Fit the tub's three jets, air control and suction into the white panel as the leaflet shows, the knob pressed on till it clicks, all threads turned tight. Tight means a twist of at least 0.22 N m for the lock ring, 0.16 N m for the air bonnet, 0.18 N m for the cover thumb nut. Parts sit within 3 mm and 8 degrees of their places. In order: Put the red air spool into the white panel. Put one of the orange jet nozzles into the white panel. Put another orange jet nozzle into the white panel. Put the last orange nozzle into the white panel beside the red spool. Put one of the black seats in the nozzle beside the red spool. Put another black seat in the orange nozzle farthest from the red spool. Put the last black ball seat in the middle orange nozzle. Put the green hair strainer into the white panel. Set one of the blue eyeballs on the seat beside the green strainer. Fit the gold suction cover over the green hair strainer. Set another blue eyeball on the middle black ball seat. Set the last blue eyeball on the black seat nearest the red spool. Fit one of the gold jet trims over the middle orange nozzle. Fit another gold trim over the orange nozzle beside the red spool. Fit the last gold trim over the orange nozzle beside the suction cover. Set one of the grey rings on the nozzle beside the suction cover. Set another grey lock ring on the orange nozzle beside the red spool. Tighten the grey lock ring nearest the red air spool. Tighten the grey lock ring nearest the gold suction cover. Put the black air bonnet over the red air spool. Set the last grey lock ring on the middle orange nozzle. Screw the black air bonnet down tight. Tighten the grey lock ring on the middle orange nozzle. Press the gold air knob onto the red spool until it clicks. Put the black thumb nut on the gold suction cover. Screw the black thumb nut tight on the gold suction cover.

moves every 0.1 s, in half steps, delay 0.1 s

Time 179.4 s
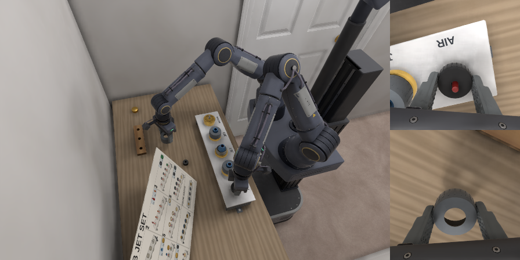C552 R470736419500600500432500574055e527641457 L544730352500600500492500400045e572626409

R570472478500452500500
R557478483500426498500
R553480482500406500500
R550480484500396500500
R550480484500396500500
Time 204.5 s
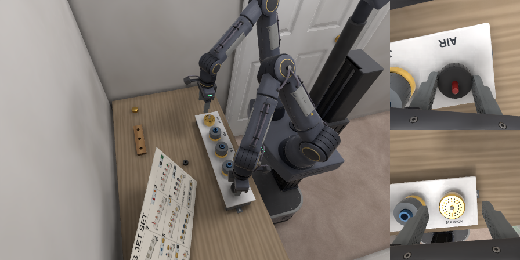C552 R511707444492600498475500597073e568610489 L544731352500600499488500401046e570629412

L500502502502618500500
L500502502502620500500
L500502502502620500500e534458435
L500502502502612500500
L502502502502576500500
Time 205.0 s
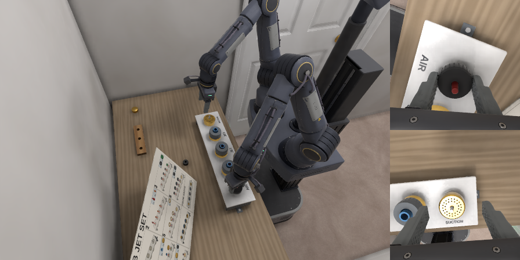C552 R511707444492600498475500597073e568610489 L544731352500600499409500458046e577619399

L502502502502536500510
L502502502502514500500
L502502502502510500500
hold
hold
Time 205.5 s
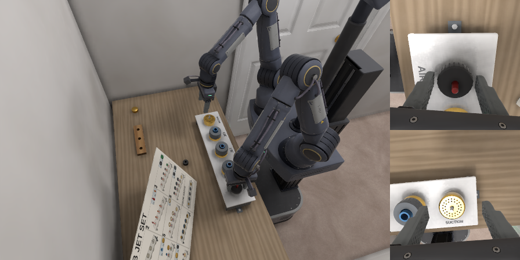C552 R511707444492600498475500597073e568610489 L544731352500600500401500484056e580616393

hold
hold
L502502500500454500500
L502502500500408500500
L500502500500388500500
L500502500500386500500e477534554
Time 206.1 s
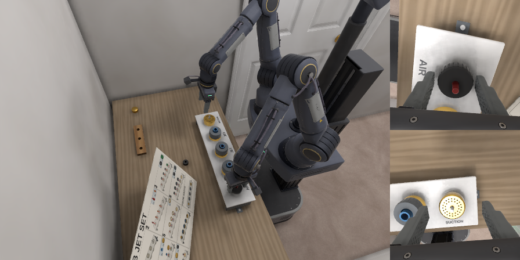C552 R511707444492600498475500597073e568610489 L544731352500600500411500454056e577619397

L502502500500384500500
L502502500500386500500
L502502500500382500500
L502502500500384500500
L502502498500386500500
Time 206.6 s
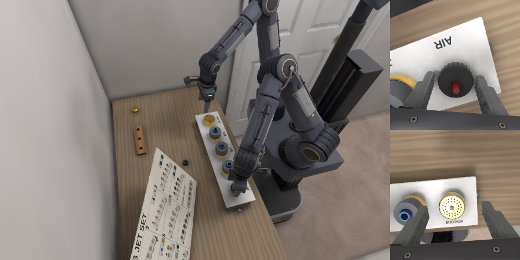C552 R511707444492600498475500597073e568610489 L544731352500600500493500400056e570629411

L502502498500386500500
L502502498500384500500
L502502500500390500460
L502502500500428500460
L502502498500466500460
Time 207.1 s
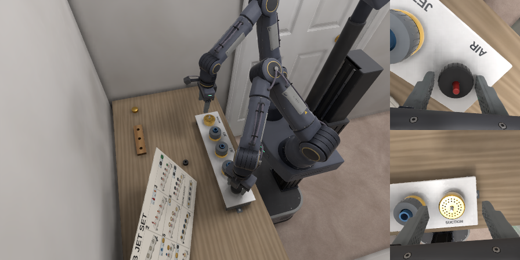C552 R511707444492600498475500597073e568610489 L544731352500600500581500442056e565641421

hold
hold
L502502500500500500460
L500502500500500500490
L500502500500500500490
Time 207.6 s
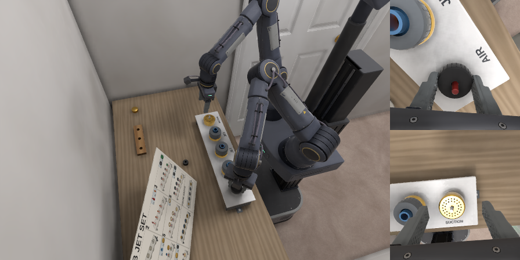C552 R511707444492600498475500597073e568610489 L544731352500600500589500455045e564643421

L500502500500500500490
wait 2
L500502500500546500500
L500502500500592500500
L500502500500616500500
L500502500500616500500
L500502500500618500500
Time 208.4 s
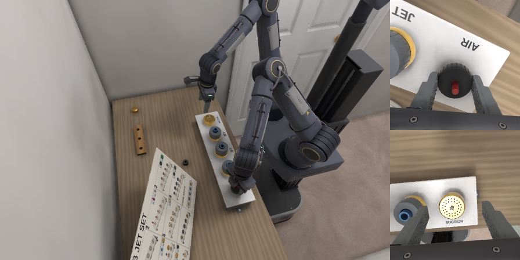C552 R511707444492600498475500597073e568610489 L544731352500600500547500412045e566637418

L500502502500616500500
L500502502500618500500
L500502502500618500500
L500502502502616500500
L500502502502618500500
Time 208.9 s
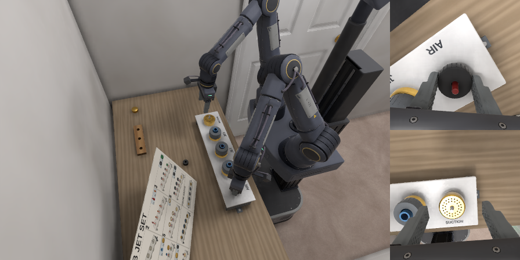C552 R511707444492600498475500597073e568610489 L544731352500600500450500413045e573625407

L500502502502618500500
L500502502502612500500
L500502502502578500500
L502502502502538500511
L502502502500514500500
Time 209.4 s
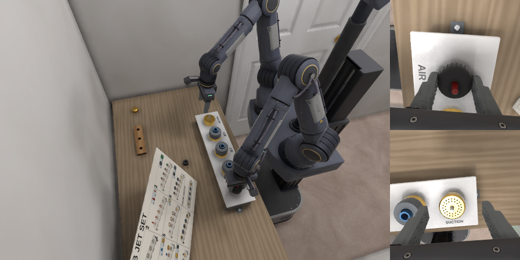C552 R511707444492600498475500597073e568610489 L544731352500600500402500479045e579617395

L502502502502508500500
L502502502502506500500
hold
hold
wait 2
L502502500500454500500e491508523
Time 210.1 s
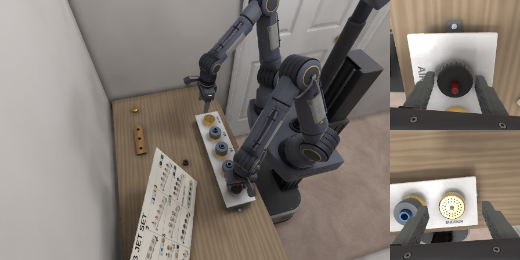C552 R511707444492600498475500597073e568610490 L544731352500600500401500484056e579617393

L502502500500408500500
L500502500500386500500
L500502500500386500500
L502500500500384500500e477538554
L502502500500382500500
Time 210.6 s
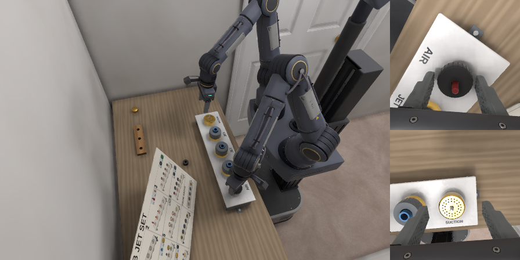C552 R511707444492600498475500597073e568610489 L544731352500600500436500424056e574623404

L502502498500386500500
L502502498500386500500
L502502500500382500500
L502502500500382500500
L502502500500382500500
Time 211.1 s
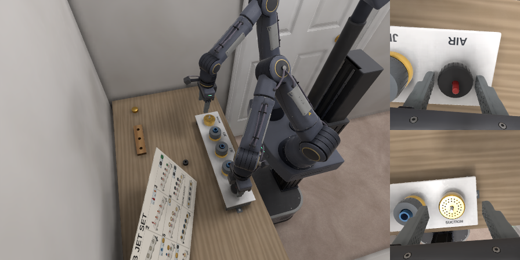C552 R511707444492600498475500597073e568610489 L544731352500600500533500406056e567634416

L502502498500394500460
L502502498500426500460
L502502498500466500460
L502502500500490500500
L502502500500498500460
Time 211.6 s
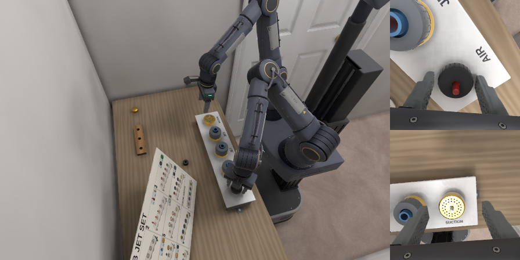C552 R511707444492600498475500597073e568610489 L544731352500600500589500454051e564643421

L500502500500500500490
L500502500500500500490
L500502500500500500490
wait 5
L500502500500546500500
L500502500500592500500
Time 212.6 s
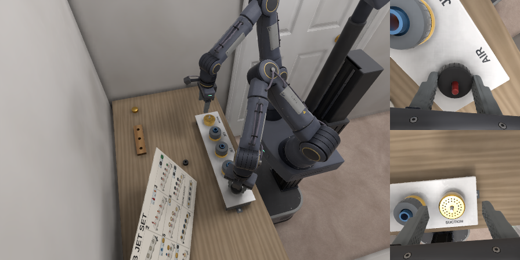C552 R511707444492600498475500597073e568610489 L544731352500600500588500453046e563643421

L500502500500616500500
L500502500500616500500
L500502500500618502500
L500502502500618502500
L500502502500618502500
